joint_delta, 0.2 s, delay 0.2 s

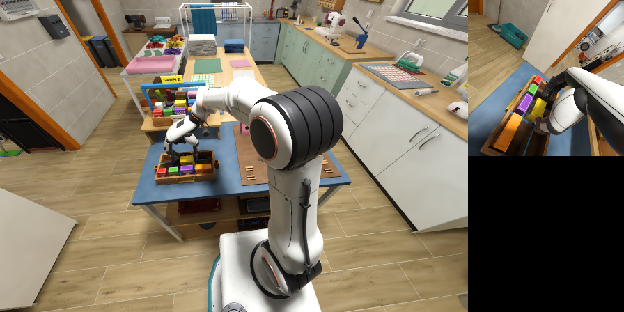R joints -21 15 102 26 66 -112, 520 321 133, 0 2 -100, -1 100 2, 61, tips 21 25 177, 34 108 178, 9 108 178, -14 57 93, -31 56 84. Torso joints 484. Base. Camera 18 149 686, 64 -7 -76, -11 -99 0

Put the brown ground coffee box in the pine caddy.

R521495490483527492504t500498500i500502500m500502500r500500500l501499500 B500500500
